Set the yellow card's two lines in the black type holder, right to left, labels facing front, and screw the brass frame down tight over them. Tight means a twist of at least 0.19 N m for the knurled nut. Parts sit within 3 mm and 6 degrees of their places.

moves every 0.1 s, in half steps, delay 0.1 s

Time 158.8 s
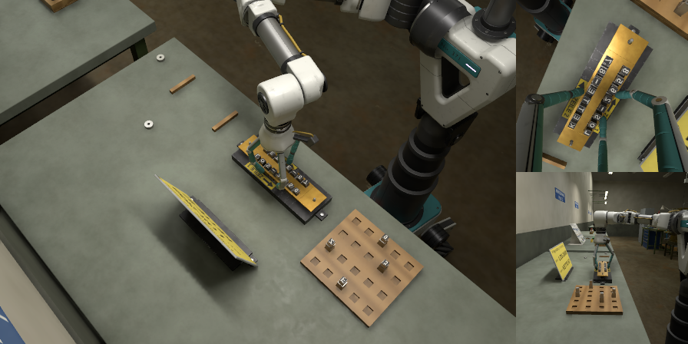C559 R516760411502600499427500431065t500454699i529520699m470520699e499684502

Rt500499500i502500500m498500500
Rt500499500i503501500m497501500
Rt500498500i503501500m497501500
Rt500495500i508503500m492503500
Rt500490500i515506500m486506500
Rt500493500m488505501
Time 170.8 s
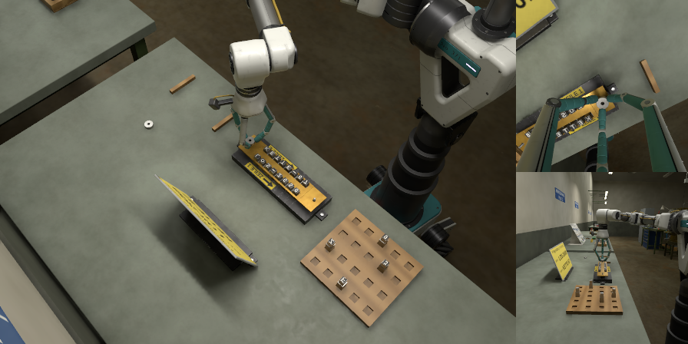C559 R499756433500600500529500596020t500485699i515509699m485509699e504686525

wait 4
R503500499
hold
hold
R503500499500544500500t500508498i487492496m513492495
R503500499500590500500t500509497i487492495m514492494
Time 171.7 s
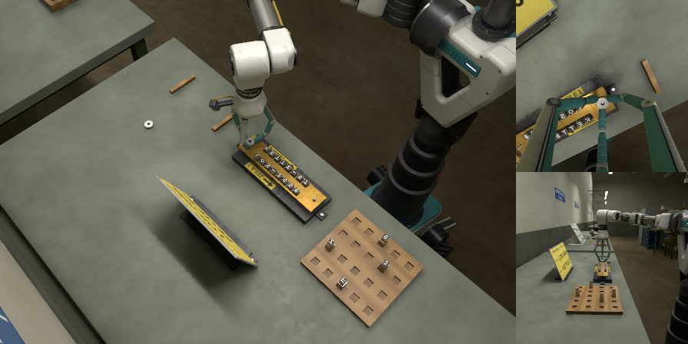C559 R499756433500600500529500596020t500485699i515509699m486509699e504686525

R503500499500628500500e502500505
R503500499500640500500i485493495m512491495
R503500499500644500500i485494495
R503500499500644500500e502496505
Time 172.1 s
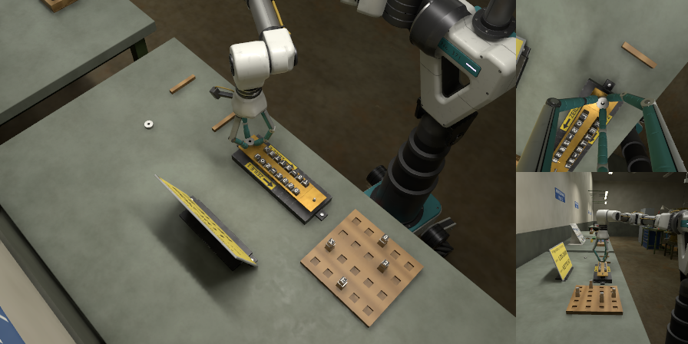C559 R499756433500600500582500557020t500485699i515508699m487509698e504686525

R503500499500644500500
R503500499500644500500
R503500499500644500500
R503500499500644500500e502498505
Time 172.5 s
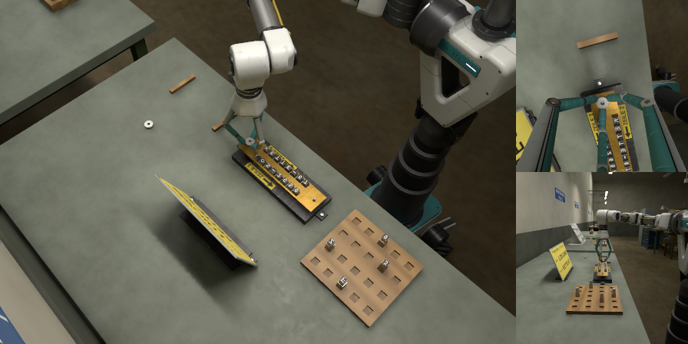C559 R498756433500600500599500489020t500484699i515508699m487509698e504686525

R504500497500644500500
R504500497500644500500
R504500497500644500500e501500503
R504500497500644500500i485495495m511491496
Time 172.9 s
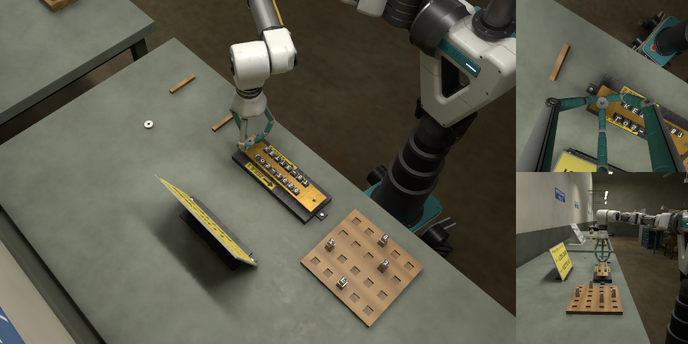C559 R499757433500600500552500415020t500484699i515508699m486508698e504685525

R504498497500644500500e502496505
R503500499500644500500
R503500499500644500500
R503500499500644500500e503496508
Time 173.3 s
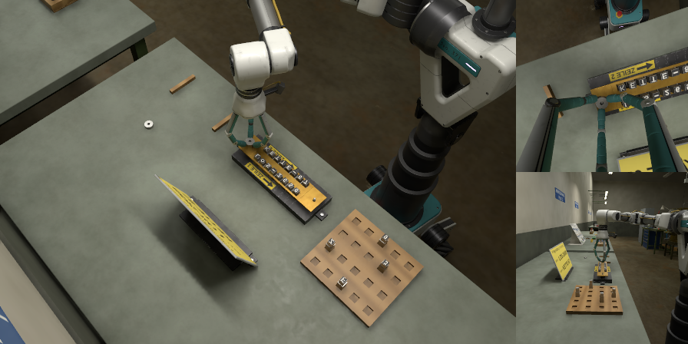C559 R499757434500600500474500403020t500484699i514508699m485507699e504685524

R501500498500644500500
R501498498499644502500
R501500498499644502500
R503500499499644502500i487494496m513493495e503500508
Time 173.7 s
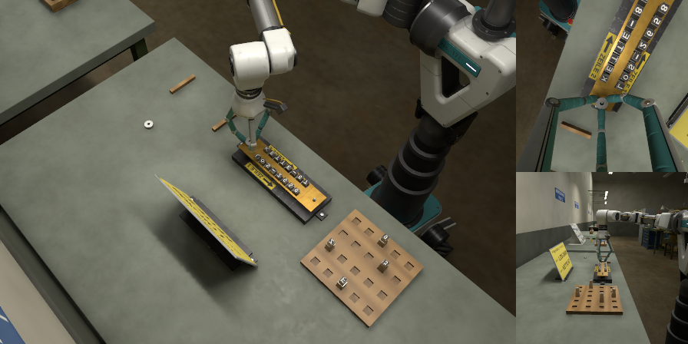C559 R499757433500600500412500453020t500484699i514508698m485507699e504684524

R503500499500644500500
R503500499500644500500
R501500498500644500500e502496505
R501500498500636500500
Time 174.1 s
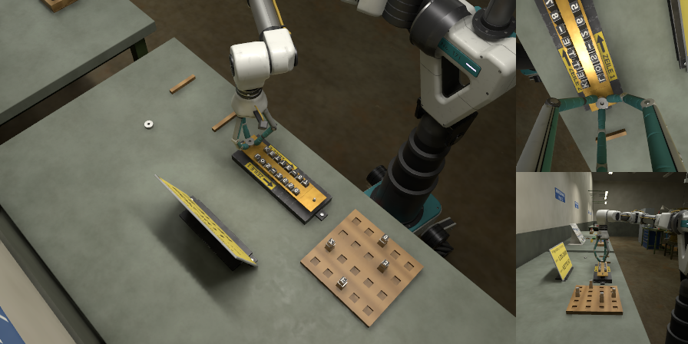C559 R499757433500600500402500522020t500484699i514508699m485508699e504684524

R503498499499598502500
R503500499500554500500
hold
R503500499500506500500
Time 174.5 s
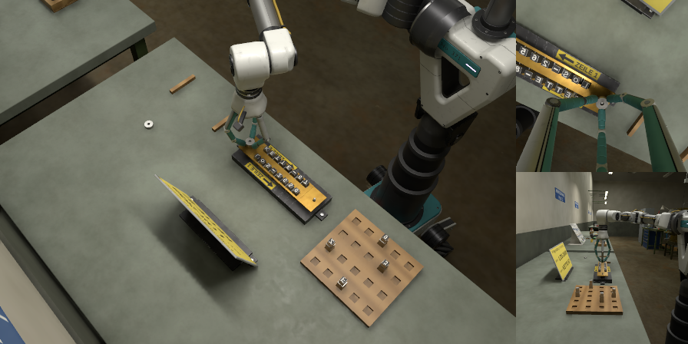C559 R499757433500600500434500575020t500484699i514508699m485508699e505683525

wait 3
Rt500505499i494496498m507496498
Rt500499500i500500501m500500501
Ri501501500m499500500
Rt500498500i501501500m499501500
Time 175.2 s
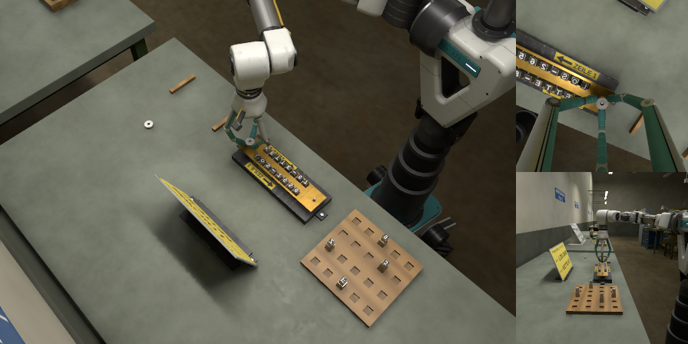C559 R499757433500600500435500576022t500483699i515509699m484509699e505683525

Rt500498500i502501499m499501499
Rt500497500i502501500m498501500
Ri502501500m498501500
Rt500498500i502501500
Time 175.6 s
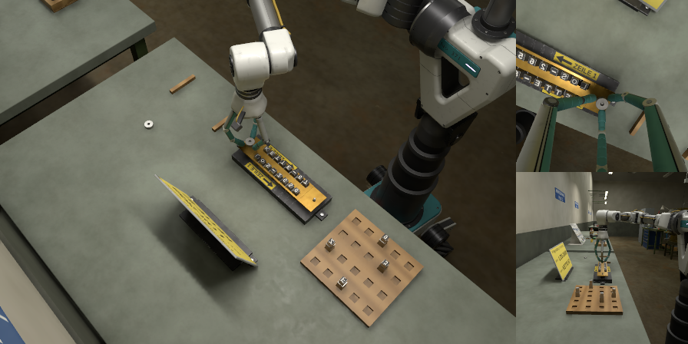C559 R499757433500600500435500576027t500480699i517510699m482510699e505683525

R503496499500476500500t500498500
R503496499500432500500i502501500m499501500
R503498499500390500500e502500505
R503498499500366500500i501500501
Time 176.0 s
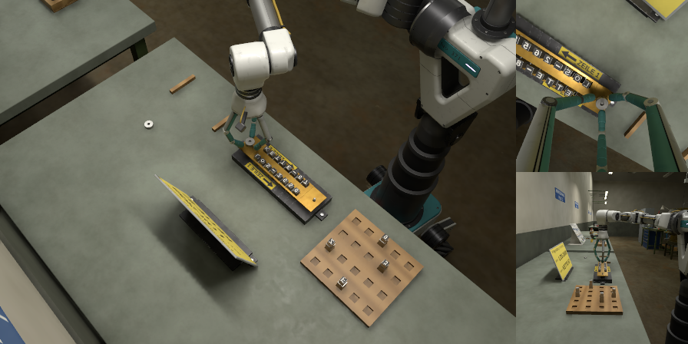C559 R499757433500600500421500561032t500478699i519511699m481511699e505683525

R503498499500360500500
R503498499500358500500t500499500
R503498499500356500500e501508507
R503498499500356500500
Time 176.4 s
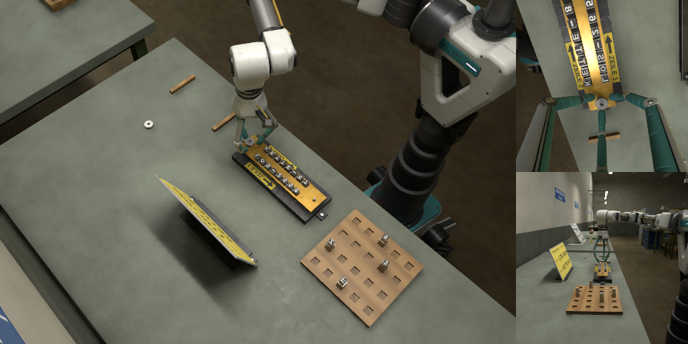C559 R499757433500600500403500477033t500477699i520511700m480511699e504684525

R503496499500356500500e501502503
R503496499500356500500
R503496499500356500500
R503498499500356500500e501504503
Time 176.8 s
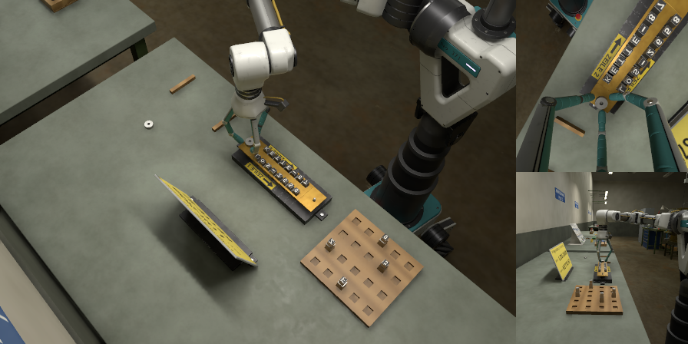C559 R499757433500600500442500419033t500477699i520511700m480511699e504684525

R503498499500356500500
R503498499500356500500
R503498499500356500500e501502503
R502498501500356500500
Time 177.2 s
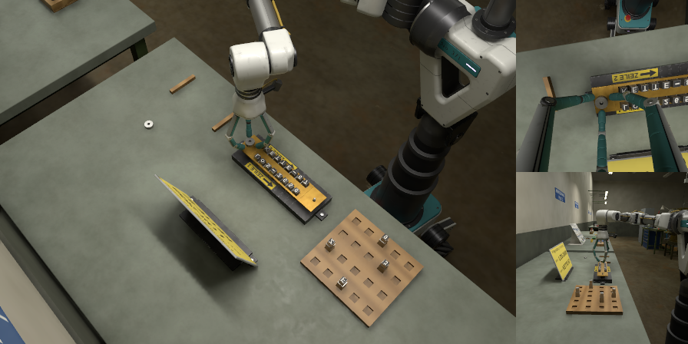C559 R499757433500600500529500404033t500477699i520511700m480511699e504685524

R502498501500356500500
R503496499500356500500
R504498500500356500500e502500505
R503498499500356500500
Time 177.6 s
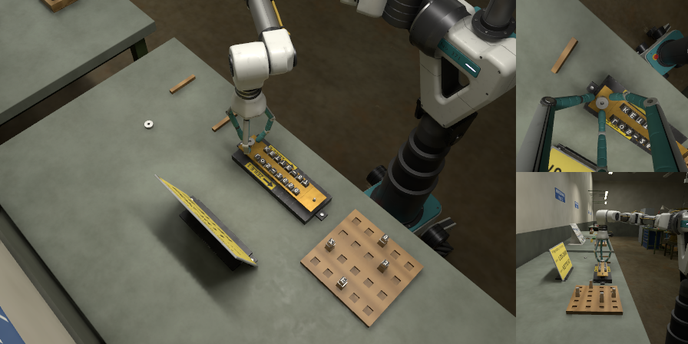C559 R499757433500600500590500456033t500477699i520511700m480511699e504686524

R503498499500356500500
R503498499500356500500
R503498499500356500500
R503496499499358502500e502504505
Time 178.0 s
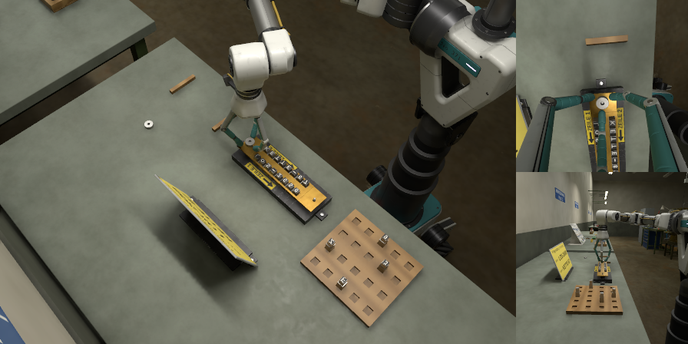C559 R499757433500600500594499535033t500477699i520511700m480511699e504686524

R504496500499358502500
R503496499500356500500
R504498500500380500500
R503498499500424500500e502500505
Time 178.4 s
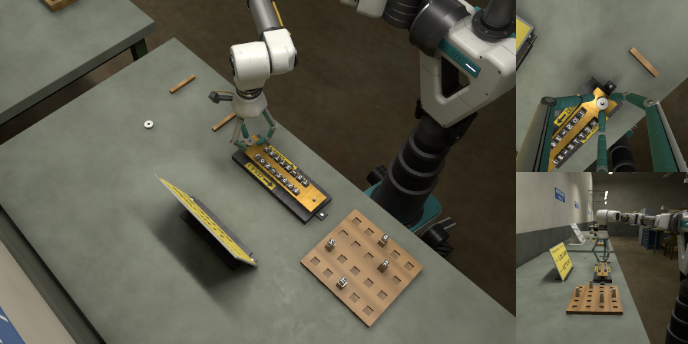C559 R499757433500600500540500591033t500477699i520511700m480511699e504687524

R503498499500466500500
hold
hold
hold
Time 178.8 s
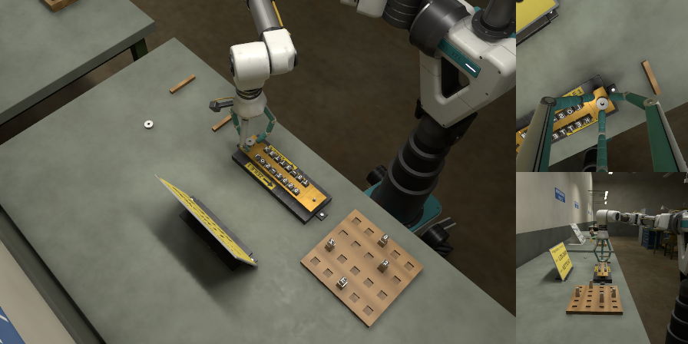C559 R499757433500600500526500597033t500477699i520511700m480511699e504686524

Rt500502501i497498500m501499501
Rt500504501i495497500m503498501
Rt500505500i495497500m504498500
Rt500506500i495497500m505497500
Rt500506500i499499500m505497500
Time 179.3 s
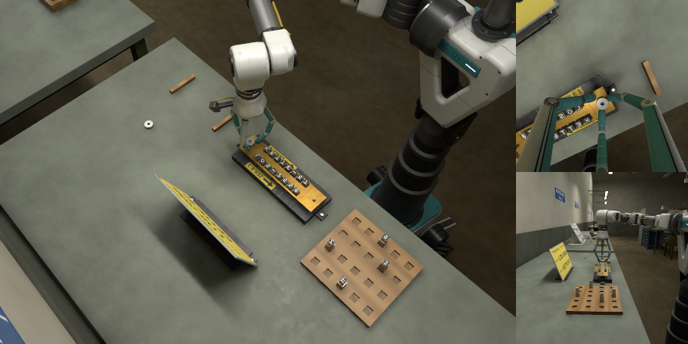C559 R499757433500600500526500596025t500481700i516509700m483510700e504686524

Rt500506500m501500500
Rt500504498i493496497m506497497
Rt500507496i487492495m511494495
R504498500500506500500t500507497m511493496
R503496499500544500500i488494496
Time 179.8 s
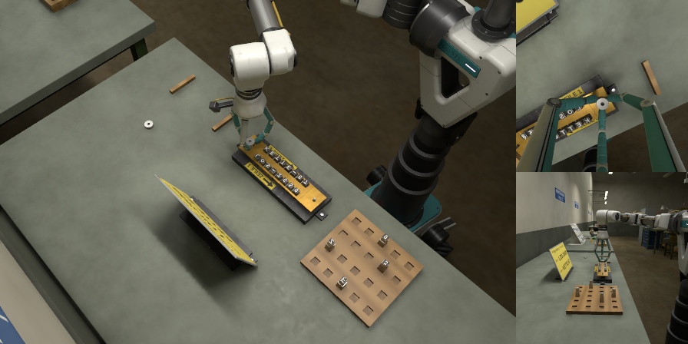C559 R499757433500600500526500596021t500484699i515508700m485509699e504686524

R503496499500588500500m510495497
R503498499500624500500e502500505
R503498499500638500500
R503496499499644502500
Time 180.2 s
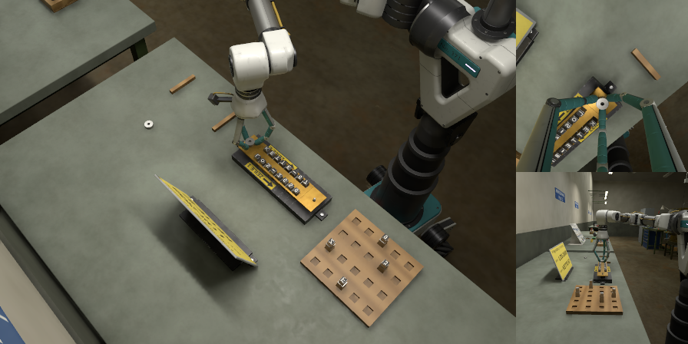C559 R499757433500600500560500580020t500484699i515508700m486509699e504687524

R504496500500644500500i487495496m509493497e503494504
R504498500500644500500
R504498497500644500500
R504498497500644500500t500509497i486495495m510493496
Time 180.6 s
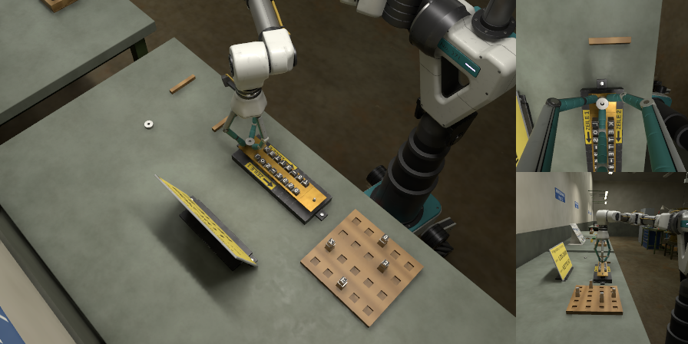C559 R499757434500600500599500511020t500484699i515508700m486509699e504686525

R504496497500644500500e501500503
R504496497500644500500t500510497i484494495m511492496
R504496497500644500500t500511496i483493494m512491495
R504496497500644500500e502492501
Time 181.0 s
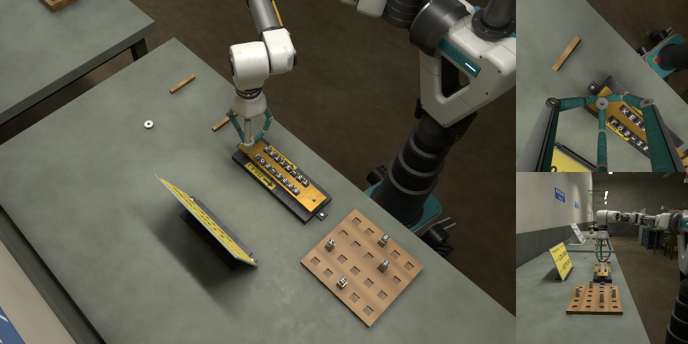C559 R499757434500600500576500435020t500484699i515508700m486508699e504686525

R504496497500644500500m513492495
R504496497500644500500
R502498496500644500500
R501496498500644500500e502500505
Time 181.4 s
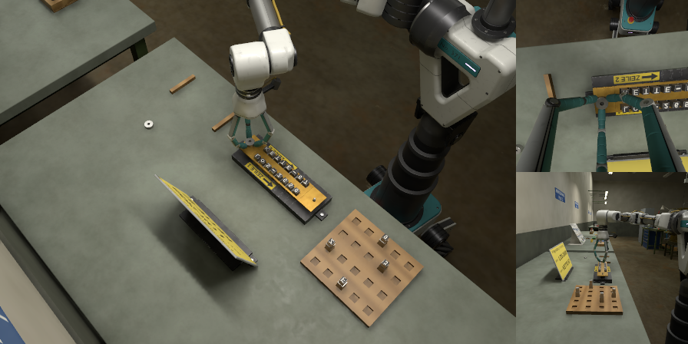C559 R499757434500600500505500400020t500484699i514507699m485508699e505685525

R501496498500644500500
R503496499500644500500
R503496499500644500500e503494504
R503496499500644500500
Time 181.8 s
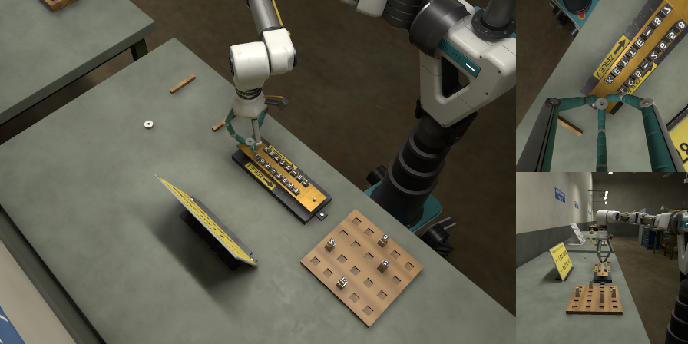C559 R499757433500600500424500435020t500484699i514507699m485508699e505685525

R503496499502644501500t500508498i488497497m509494497
R503498499502644501500
R501498498502644501500e500498500
R503498499499644502500
